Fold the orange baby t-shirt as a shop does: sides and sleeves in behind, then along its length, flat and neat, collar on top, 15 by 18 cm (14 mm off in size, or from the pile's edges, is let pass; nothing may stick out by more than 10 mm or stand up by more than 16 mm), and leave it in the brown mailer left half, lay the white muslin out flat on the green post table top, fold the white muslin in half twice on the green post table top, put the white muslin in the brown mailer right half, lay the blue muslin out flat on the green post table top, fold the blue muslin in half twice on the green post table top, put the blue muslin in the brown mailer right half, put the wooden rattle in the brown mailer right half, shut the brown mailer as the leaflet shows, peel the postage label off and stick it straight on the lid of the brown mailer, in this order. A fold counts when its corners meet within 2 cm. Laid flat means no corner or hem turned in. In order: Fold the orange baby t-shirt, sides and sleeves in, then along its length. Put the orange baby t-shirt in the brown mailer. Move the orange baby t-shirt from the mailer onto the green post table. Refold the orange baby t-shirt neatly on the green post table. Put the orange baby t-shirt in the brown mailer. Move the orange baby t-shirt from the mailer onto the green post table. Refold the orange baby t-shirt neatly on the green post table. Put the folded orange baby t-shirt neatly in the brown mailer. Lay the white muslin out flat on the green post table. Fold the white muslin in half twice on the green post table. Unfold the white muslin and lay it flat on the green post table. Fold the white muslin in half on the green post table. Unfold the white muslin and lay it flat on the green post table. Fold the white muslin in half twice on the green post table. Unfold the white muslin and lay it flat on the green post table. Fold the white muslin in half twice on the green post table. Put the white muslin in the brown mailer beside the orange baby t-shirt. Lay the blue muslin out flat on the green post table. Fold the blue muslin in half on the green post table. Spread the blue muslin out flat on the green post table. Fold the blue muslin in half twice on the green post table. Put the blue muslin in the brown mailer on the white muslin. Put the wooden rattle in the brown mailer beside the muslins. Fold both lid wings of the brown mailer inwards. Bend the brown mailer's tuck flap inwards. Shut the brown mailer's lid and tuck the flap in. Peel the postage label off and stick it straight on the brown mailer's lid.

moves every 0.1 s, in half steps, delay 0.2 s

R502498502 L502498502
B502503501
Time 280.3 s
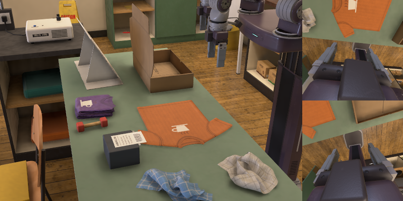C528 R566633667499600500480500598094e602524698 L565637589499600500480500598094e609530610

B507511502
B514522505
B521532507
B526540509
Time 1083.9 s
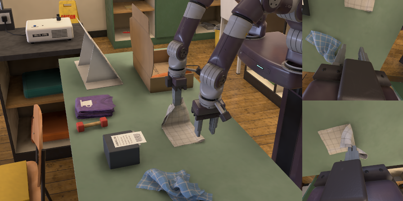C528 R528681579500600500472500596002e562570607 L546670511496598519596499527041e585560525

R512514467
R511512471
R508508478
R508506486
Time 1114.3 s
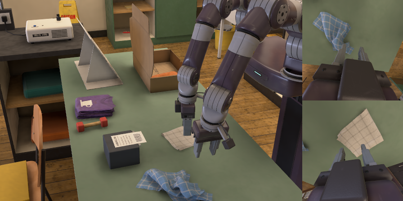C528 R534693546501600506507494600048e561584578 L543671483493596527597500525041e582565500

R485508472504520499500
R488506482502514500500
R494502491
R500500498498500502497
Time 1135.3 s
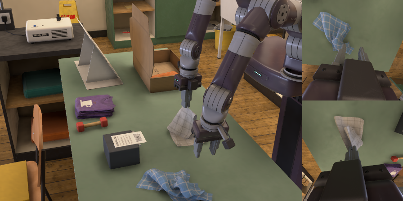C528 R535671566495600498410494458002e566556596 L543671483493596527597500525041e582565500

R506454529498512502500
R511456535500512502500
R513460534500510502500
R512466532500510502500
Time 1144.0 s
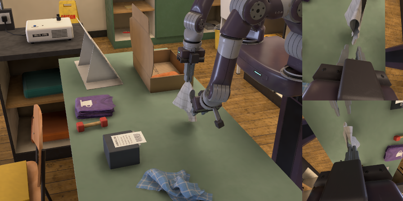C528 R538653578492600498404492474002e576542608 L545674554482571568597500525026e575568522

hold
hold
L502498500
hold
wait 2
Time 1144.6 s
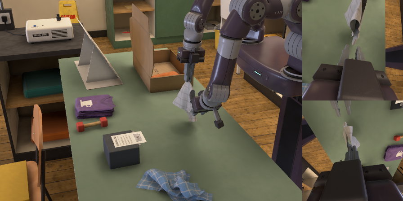C528 R538653578492600498404492474002e576542608 L545674554482571568597500525023e575568522

L501500508502500502500
L503502514507500503500
L502504520509500502500
L502506522509500502500
L503506526511500504500
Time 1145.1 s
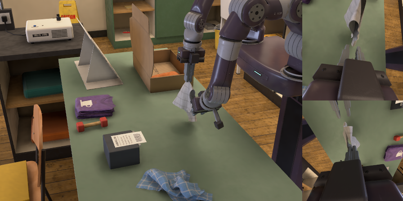C528 R538653578492600498404492474002e576542608 L545675557482568571597500525023e574570522

L501508528513500504500
L499512527509500502500
L498514523504500501500
L498512521
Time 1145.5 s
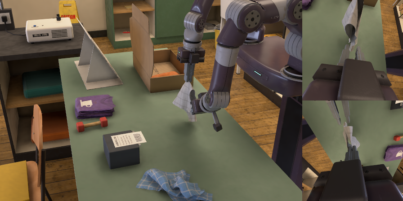C528 R538653578492600498404492474002e576542608 L544678562480561576597500525023e572576523

L498512521
L499510516502500502500
L500506510
L501502504
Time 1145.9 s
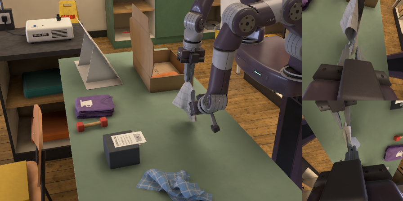C528 R537653578492600498404492474002e576542608 L544681567481560577597500524023e570579526

hold
hold
hold
hold
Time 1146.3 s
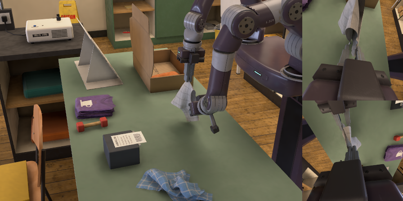C528 R538653578492600498404492474002e576542608 L544681567480560578597500524023e570580526

hold
hold
hold
hold
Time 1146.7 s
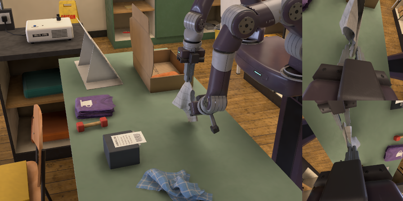C528 R537653578492600498404492474002e576542608 L544681567480560578597500524023e570580526

hold
L498502502
L497504505
L499504504
L498504502
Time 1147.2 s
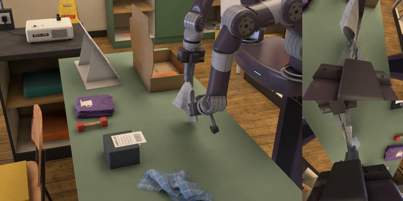C528 R538653578492600498404492474002e576542608 L543682567480560578597500524023e570580526

hold
L500500502500500500497
hold
L502498502500500500490
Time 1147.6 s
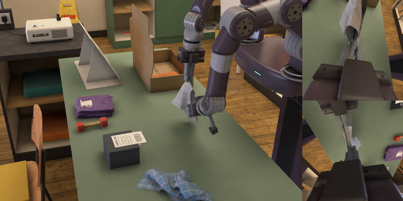C528 R537653578492600498404492474002e576542608 L543683568480560578597500524023e569581527

L502498502500500500495
hold
L502498502500500500493
hold
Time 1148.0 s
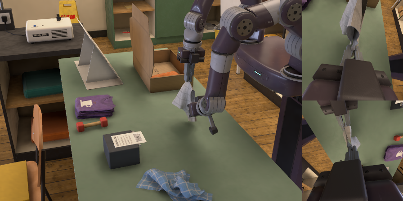C528 R537653578492600498404492474002e576542608 L543683568480560578597500524015e569581527

hold
L502498500500500500503
L502498500500500500495
hold
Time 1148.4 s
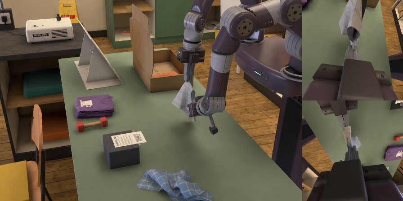C528 R537653578492600498404492474002e576542608 L543682568481560578597500524008e569581527

hold
hold
hold
hold
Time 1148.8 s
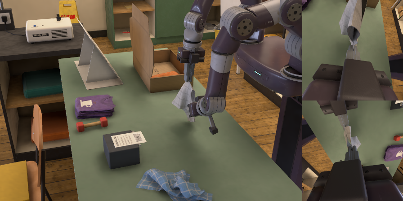C528 R537653578492600498404492474002e576542608 L543682568481560578597500524002e569581526

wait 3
L504496497498500500500
L507492493496500501500
L510488488496500499500
L511486484496500499500
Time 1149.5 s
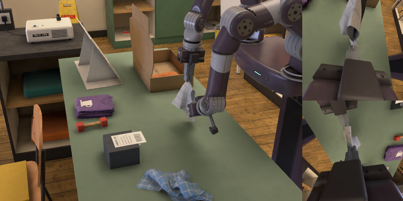C528 R537653578492600498404492474002e576542608 L543682567480560577597500524002e570580526

L511484482494500499500
L511482482493500497500
L511482482495500497500
L511484484496500499500
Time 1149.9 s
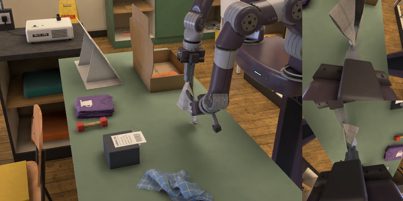C528 R538653578492600498404492474002e576542608 L545679563480564575597501525002e573575524

L510488488496502499500
L506492491
L503496495
L502498500498500500500
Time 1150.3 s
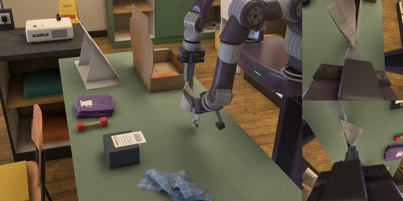C528 R538653578492600498404492474002e576542608 L547676559481566573597500525002e575571523

hold
hold
hold
L500498500
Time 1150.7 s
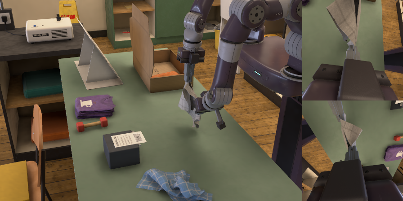C528 R538653578492600498404492474002e576542608 L547676559481567572597500525002e575571523

hold
hold
L502498502
hold
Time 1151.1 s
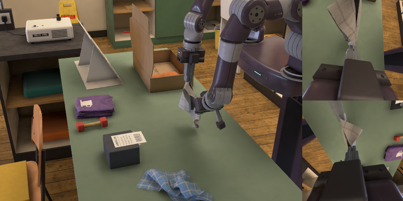C528 R538653578492600498404492474002e576542608 L547676559481567572597500525002e575571523

hold
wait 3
R502498502500500500512
hold
R500498500500500500513
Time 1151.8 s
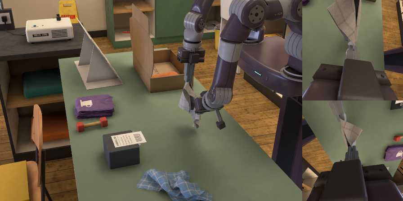C528 R538653578492600498404492474013e576542608 L547676559481567572597500525002e575571523

R500496502
R501494506
R498492513498500500500 L504492497498500500500
R497492519496500499500 L505484493496500499500
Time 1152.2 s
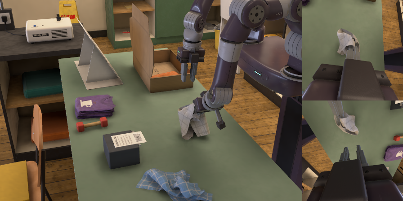C528 R537653579492600498404492474026e576542608 L547676559481567572597500525002e575571523

R497492527493500497500 L506474491491500498500
R494490534491500498504 L508466486489500496500
R491486540489500496500 L509460482487502496500
R492488544489498494500 L511456482485502495500
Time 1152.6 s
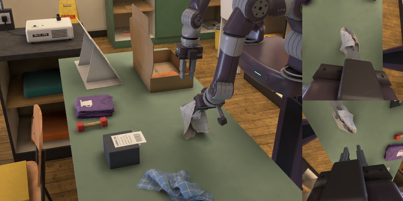C528 R536651584493600493404492474030e576540613 L548671556482571568597500525002e578564524

R492492544487498494500 L510454486483500495500
R494496544485500495500 L507452493481500495500
R495504548485500495500 L506452499479502496500
R497514549482498493500 L507452503477502496500
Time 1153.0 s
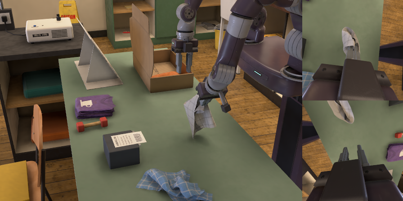C528 R534649594498598482404493474030e575539621 L550661553484580558597501526002e586552528

R497522547480498494500 L507450505477500496500
R498528545482498493500 L505450507475500497500
R499530539482500493500 L505450507475500497500
R502530532480500494500 L503450507477500496500
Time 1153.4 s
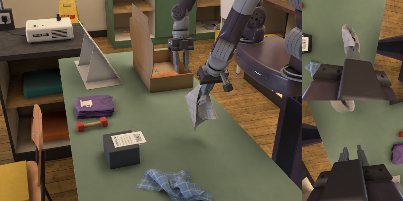C528 R533654604504595468404495474030e570543629 L551650553486590542597504525002e595540536

R506530523480498494500 L503450507477500496500
R507530515480498492500 L504450509475500495500
R510530510478500490500 L504452511473500495500
R512530508478502492500 L502452512473500495500
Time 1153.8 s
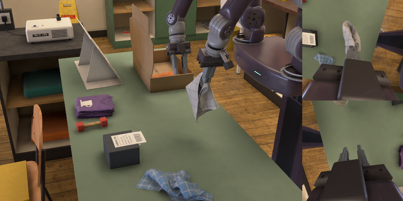C528 R533661610510588454404497473030e562551636 L552639555488596524597506525002e604532543

R511530506478500492500 L502454512475498497500
R511526504480500494500 L502458510477498496500
R511522502485500495500 L501466508481500497500
R509516502489500496500 L503474506487500498500
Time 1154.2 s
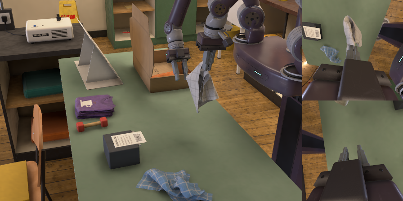C528 R535668611516578440404499474030e555560643 L552629558490599505597508525002e610529547

R506508501493500497500 L503484504491500498500
R504502499
L504498499500500500500
hold
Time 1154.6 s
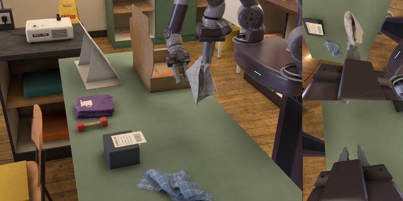C528 R536671612518574435404500474030e552564645 L551625559492600498597509524002e611528548

hold
hold
hold
R504498497 L503500495
hold
